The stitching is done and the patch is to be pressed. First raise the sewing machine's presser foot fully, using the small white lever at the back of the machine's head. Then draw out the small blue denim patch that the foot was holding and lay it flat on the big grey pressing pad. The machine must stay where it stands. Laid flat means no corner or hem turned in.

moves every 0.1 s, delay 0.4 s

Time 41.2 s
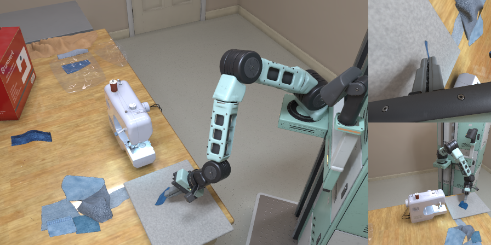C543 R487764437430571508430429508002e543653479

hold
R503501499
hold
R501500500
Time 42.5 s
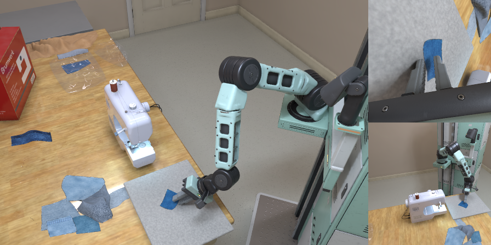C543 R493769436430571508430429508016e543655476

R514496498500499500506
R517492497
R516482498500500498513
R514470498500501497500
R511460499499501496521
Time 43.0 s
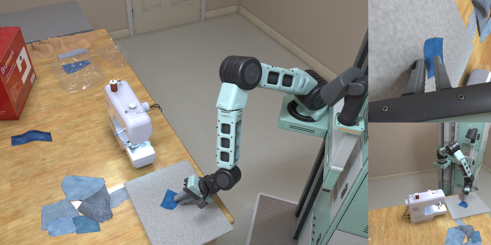C543 R496768436430571508430429508016e544654476

R511456499499500495500
R509461499500500495503
R506471499500500497500
R504483499500500498500
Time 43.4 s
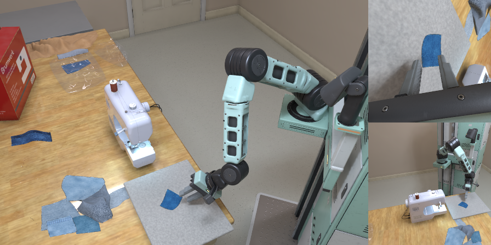C543 R502757435432573508427432509037e549645479

R502492500
hold
hold
hold
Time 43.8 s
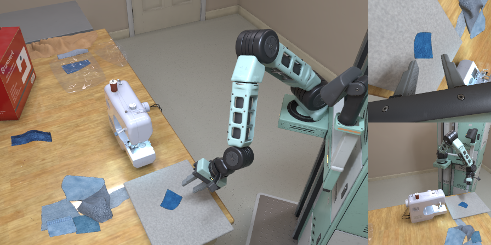C543 R504745435436577507424436509040e555635484

hold
hold
hold
hold
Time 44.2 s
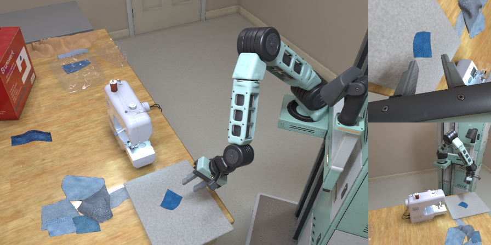C543 R504745435436577507424436509040e555635484

hold
hold
hold
hold
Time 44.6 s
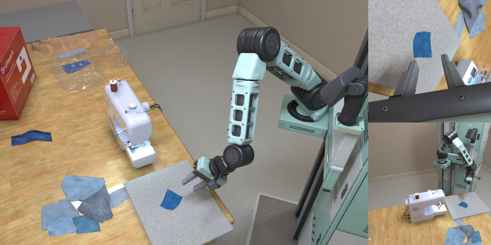C543 R504745435436577507424436509040e555635484

hold
hold
hold
hold
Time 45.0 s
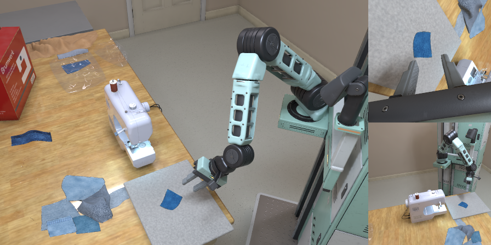C543 R504745435436577507424436509040e555635484

done
